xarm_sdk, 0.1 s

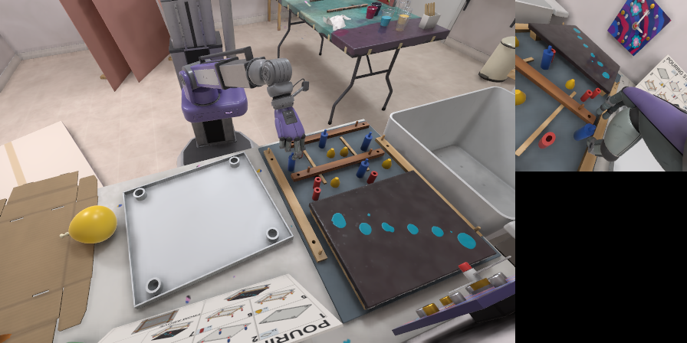R 710 275 104, 0 0 -100, 99 14 0, 43, tips 15 18 122, 23 77 123, 6 77 123, -9 31 78, -19 32 71. Base. Camera 1220 81 639, -64 10 -76, 19 98 -3
arm.set_servo_cartesian([710.4, 275.5, 104.3, 180.0, -0.1, 98.1])
arm.set_gripper_position(397)
arm.move_thumb(15.0, 18.4, 122.1)
arm.move_index(23.5, 77.0, 123.0)
arm.move_middle(6.0, 76.7, 122.8)
arm.move_ring(-8.6, 31.4, 78.4)
arm.move_little(-18.7, 32.0, 70.7)
base.move(0.0, 0.0, 0.0)

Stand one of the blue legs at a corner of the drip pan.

arm.set_servo_cartesian([710.2, 276.1, 80.9, 180.0, 0.0, 97.6])
arm.set_gripper_position(239)
arm.move_thumb(15.0, 28.5, 122.1)
arm.move_index(23.5, 67.3, 123.0)
arm.move_middle(6.0, 67.1, 122.8)
arm.move_ring(-8.6, 31.5, 78.2)
arm.move_little(-18.3, 32.1, 70.9)
